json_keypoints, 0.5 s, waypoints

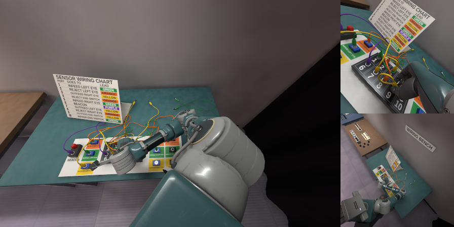R 400 -64 83, 8 10 -99, 82 -57 1, 2, tips 15 35 124, 16 58 125, 7 45 63, -10 42 56, -22 42 51. Base. Head -53 55. Camera 96 -61 705, 35 -46 -82, -80 -61 0
{"arm": {"points": [390.2, -75.5, 202.3, 391.2, -57.5, 83.2, 409.1, -69.9, 83.4], "thumb": [14.9, 34.9, 123.9], "index": [15.8, 58.0, 125.3], "middle": [6.7, 45.2, 62.9], "ring": [-10.4, 42.2, 56.4], "little": [-21.9, 42.1, 51.1]}, "base": [0.0, 0.0, 0.000], "head": [-0.919, 0.957]}

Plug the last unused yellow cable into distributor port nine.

{"arm": {"points": [360.0, -107.0, 196.7, 390.5, -62.2, 89.2, 405.2, -75.9, 89.6], "thumb": [19.1, 60.7, 113.0], "index": [20.8, 32.9, 113.5], "middle": [6.6, 45.3, 63.0], "ring": [-10.6, 42.5, 56.2], "little": [-21.2, 41.3, 51.8]}, "base": [0.0, 0.1, 0.000], "head": [-0.919, 0.955]}
